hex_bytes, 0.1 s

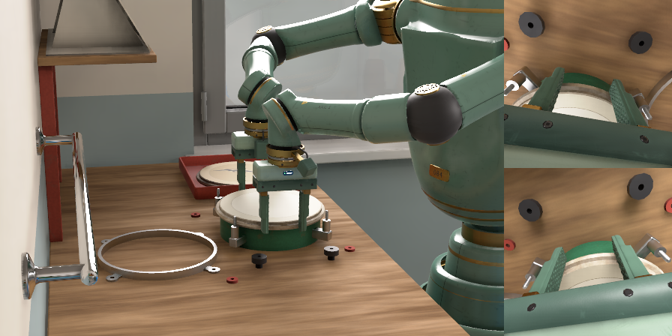R 17 525 1678, 0 100 2, 98 0 20, 61. L 61 526 1455, -1 100 -1, -98 -1 -21, 61. Base. Camera 583, 0 28 96, 100 0 0

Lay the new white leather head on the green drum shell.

80080080080080080072C8057FF803800800800737800800800
